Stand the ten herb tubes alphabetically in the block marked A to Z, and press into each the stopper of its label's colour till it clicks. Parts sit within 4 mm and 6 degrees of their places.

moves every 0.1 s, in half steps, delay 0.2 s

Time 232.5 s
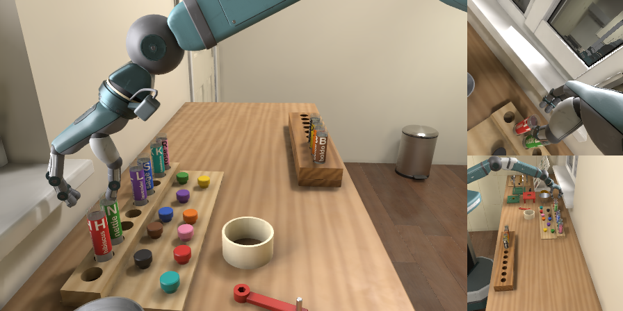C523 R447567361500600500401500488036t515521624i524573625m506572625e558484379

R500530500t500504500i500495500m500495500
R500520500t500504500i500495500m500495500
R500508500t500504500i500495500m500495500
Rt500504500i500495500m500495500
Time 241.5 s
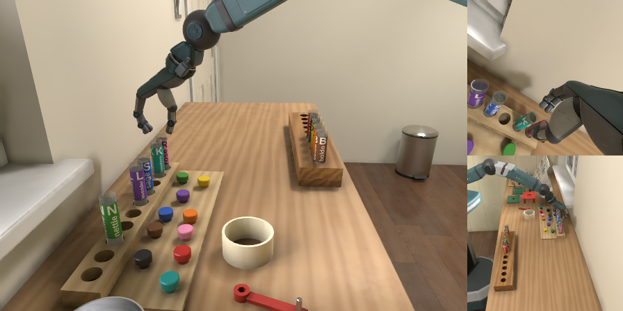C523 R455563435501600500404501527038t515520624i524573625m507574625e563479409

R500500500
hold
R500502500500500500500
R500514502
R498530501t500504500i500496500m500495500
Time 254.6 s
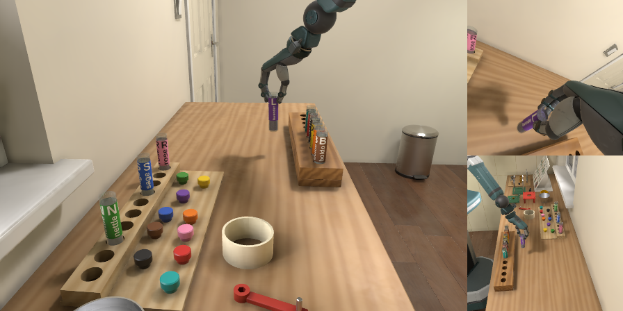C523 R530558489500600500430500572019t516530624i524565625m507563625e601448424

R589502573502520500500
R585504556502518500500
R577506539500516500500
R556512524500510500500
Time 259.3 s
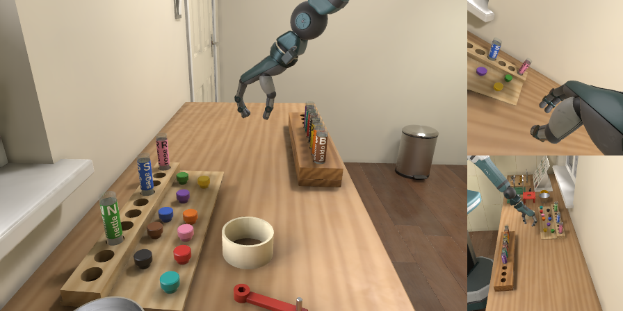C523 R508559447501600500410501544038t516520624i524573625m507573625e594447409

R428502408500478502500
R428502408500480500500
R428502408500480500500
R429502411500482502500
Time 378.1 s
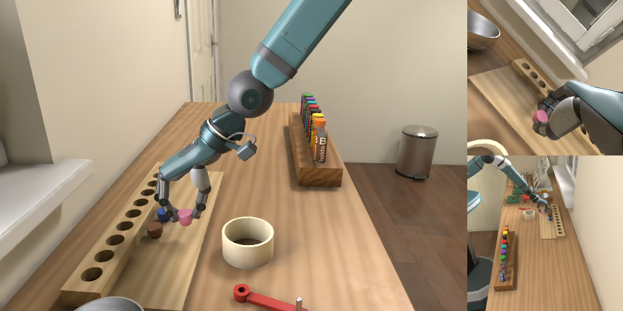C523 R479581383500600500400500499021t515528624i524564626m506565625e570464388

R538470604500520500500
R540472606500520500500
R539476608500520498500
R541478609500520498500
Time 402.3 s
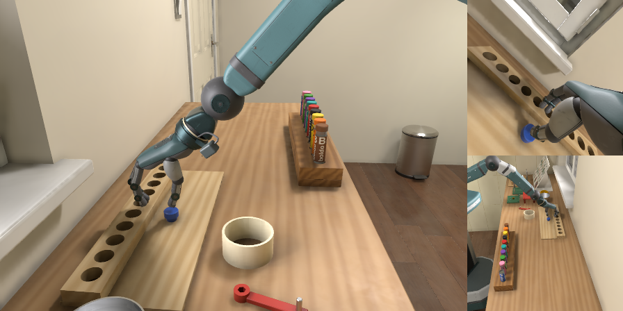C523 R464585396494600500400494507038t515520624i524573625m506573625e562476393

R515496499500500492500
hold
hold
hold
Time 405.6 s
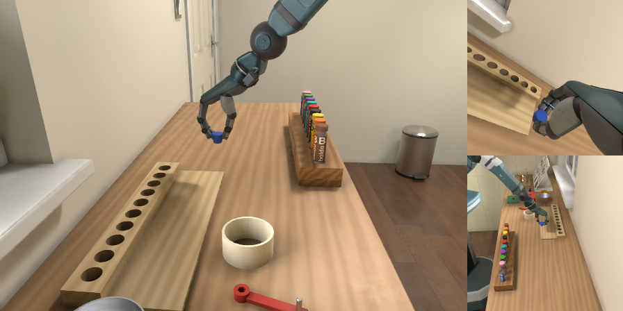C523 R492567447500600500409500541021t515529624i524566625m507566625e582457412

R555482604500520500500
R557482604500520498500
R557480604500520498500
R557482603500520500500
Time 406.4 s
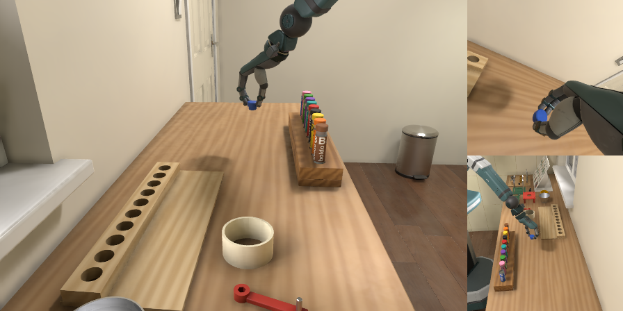C523 R515559489500600500425500566021t515529624i524566625m507566625e593455426

R567486597500520500500
R569488595500520500500
R572488594500520500500
R574490592500518500500
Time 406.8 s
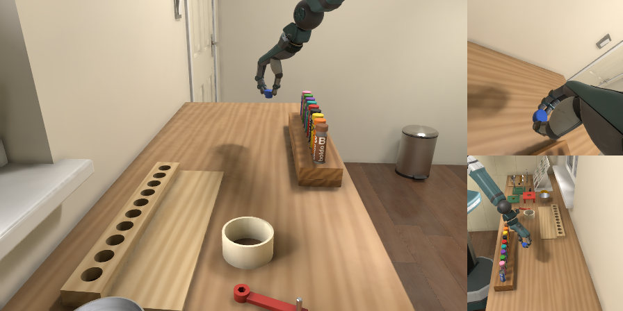C523 R530556512500600499437500578021t515529624i524566625m507566625e598456433

R577494589502518500500
R582500586502518500500
R583502580500518500500
R577510566500516500500
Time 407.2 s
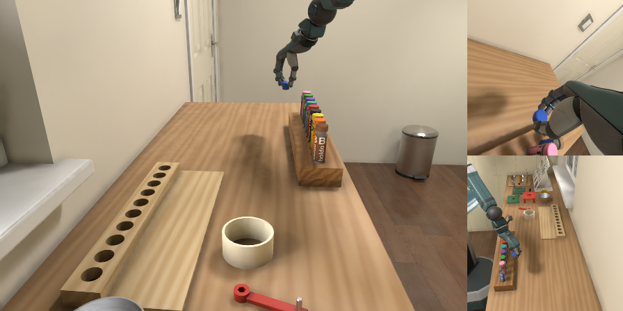C523 R544555528500600500447500585021t515529624i524566625m507566625e603459441

R566516551500512500500
R548520532502508500500
R529522517502504500500
R513514507500502500500
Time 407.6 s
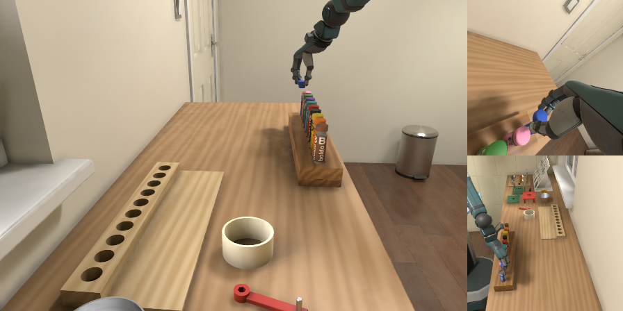C523 R557558539500600500456500590021t515529624i524566625m507566625e608462446

hold
hold
hold
R500504498
R502510499
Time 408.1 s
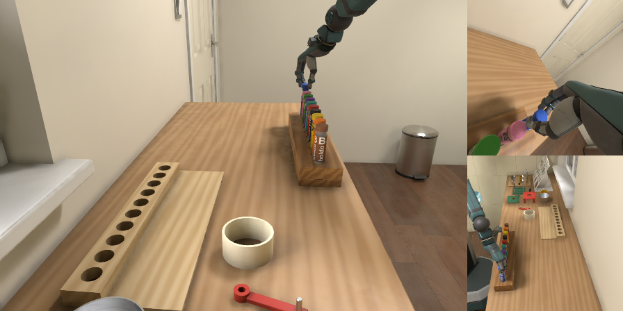C523 R559560540500600500457500590021t515529624i524566625m507566625e608463447

R502516499
R500518498
hold
R500504500
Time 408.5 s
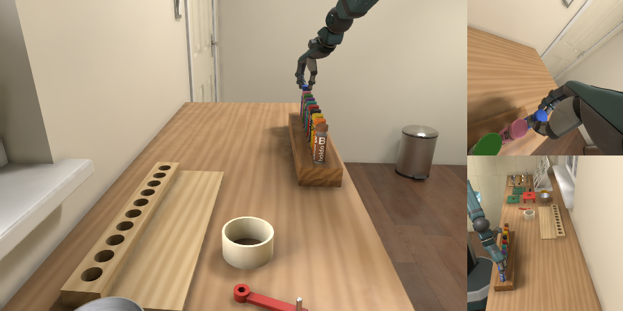C523 R559562540500600500457500590021t515529624i524566625m507566625e608464448

hold
hold
R500506500t502518494i498490497m499491496
R500512500t504530488i497484495m499485494
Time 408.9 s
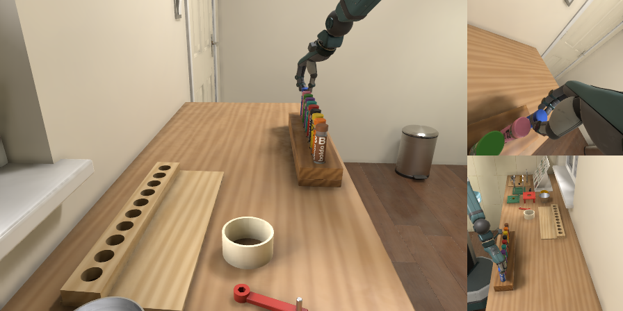C523 R559563540500600500457500590021t515529624i524566625m507566625e608464448

R500518500t505536483i497481493m499482492
R500524498t505536483
R500528498i497480493
R500530498t504536483i497481493
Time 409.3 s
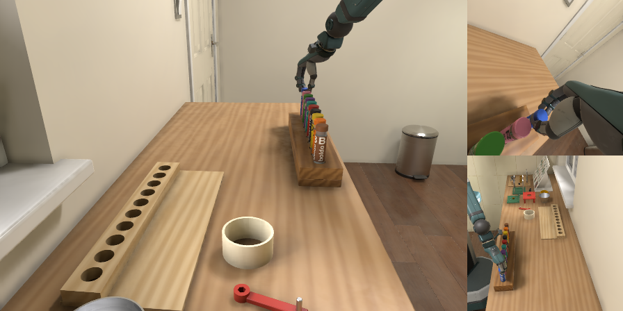C523 R559564540500600501457499590020t516531624i524566625m506565624e607465448

hold
R502526499
R502508499
R502490499
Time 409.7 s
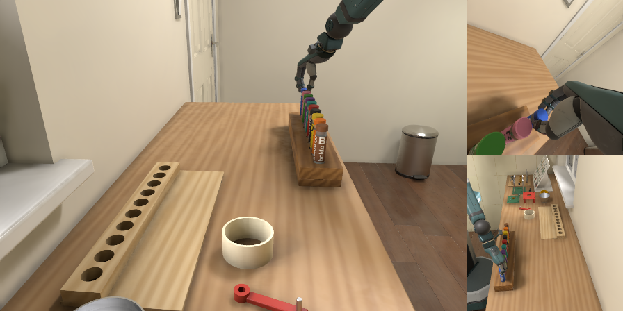C523 R559564540499600501457499590019t516531624i524566625m506565624e607465449

R500488500
hold
hold
hold
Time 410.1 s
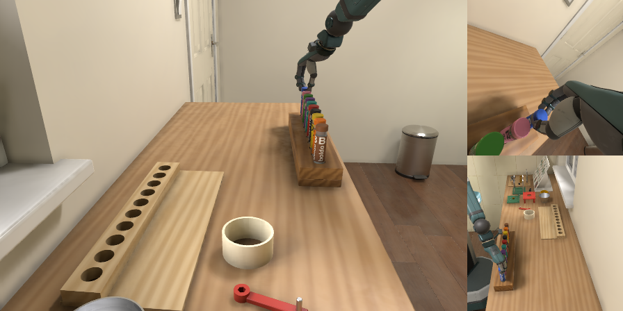C523 R559563540500600500457500590020t516530624i524566625m506565624e608464448

hold
R502506499
R500512500t503528489i498486496m499487495
R500510500t501510498i499495499m500495499
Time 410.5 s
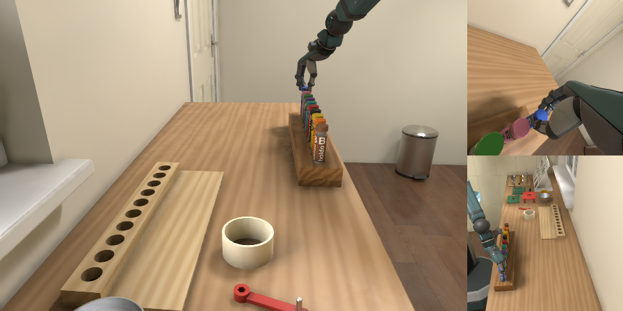C523 R559563540500600500457500590020t516530624i524566625m506565624e608464448

R500506500t500499500i500501500m500501500
R502504499t500497500i500503500m500503500
R500500500t500501500i500501500m500500499
R500480500t500499500i500501500m500501500
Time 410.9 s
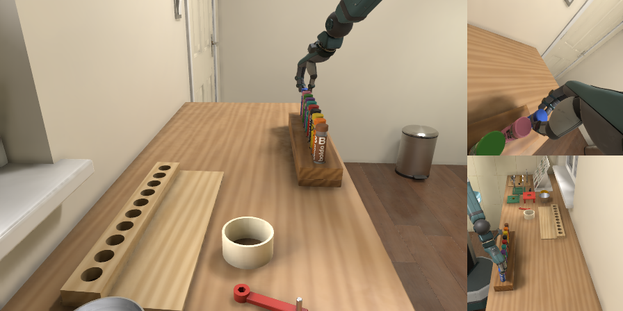C523 R559564540500600500457500590024t516528624i524568625m506567625e607464448

R500456498t500492500i500506500m500507500
R504428491t500486499i500511500m500514500
R508410483t500489500i500508500m500509501
R511402480t500495500
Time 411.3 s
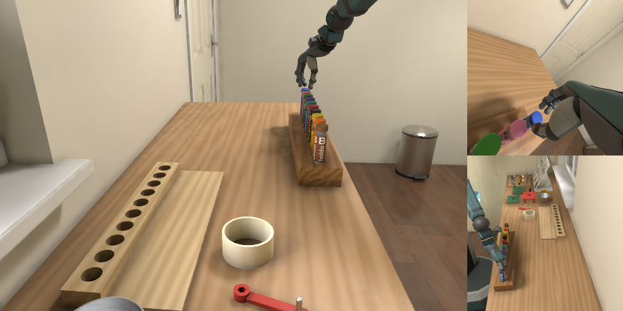C523 R560553539500600500457500590044t516518624i524576625m506577625e609460445

R512406478
R509428482m500499500
R505454489
R503478497
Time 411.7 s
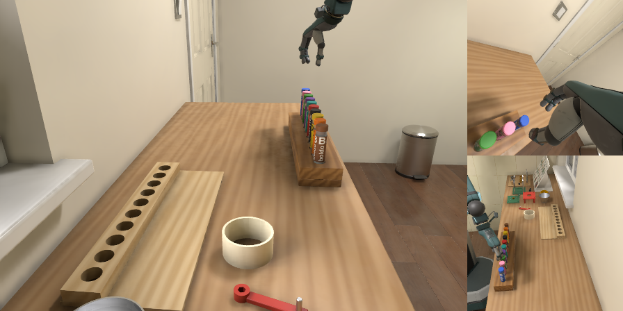C523 R562537535500600500457500590048t515515624i524578625m506578625e613451437

hold
hold
hold
hold
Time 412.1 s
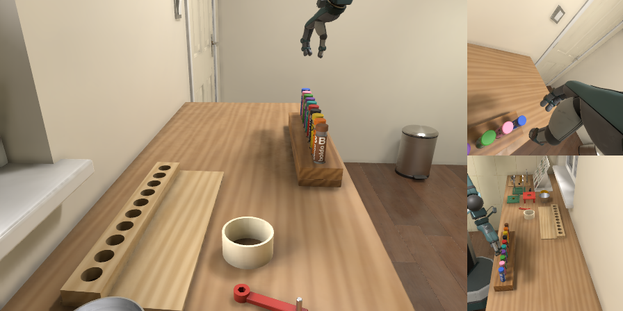C523 R562534534500600500457500590047t515515624i524578625m506578625e614450435

hold
hold
hold
hold
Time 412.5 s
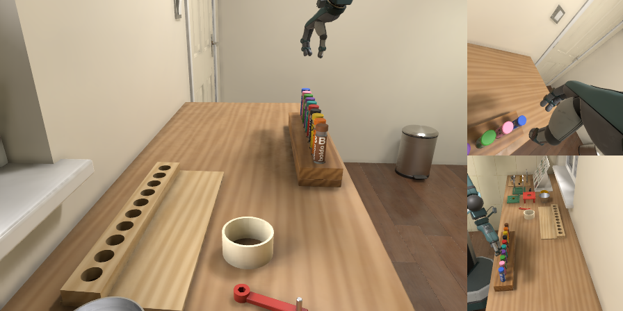C523 R562534534500600500457500590047t515515624i524578625m506578625e614450435

hold
hold
hold
hold
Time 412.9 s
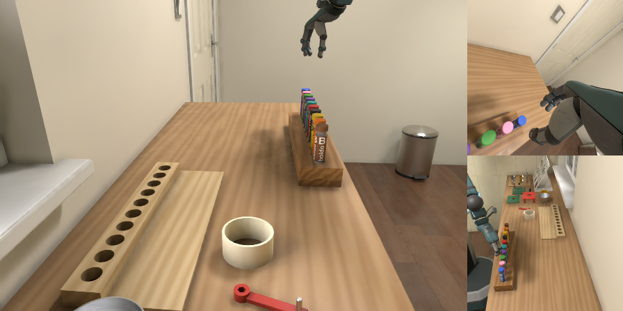C523 R562534534500600500457500590047t515515624i524578625m506578625e614450435

done
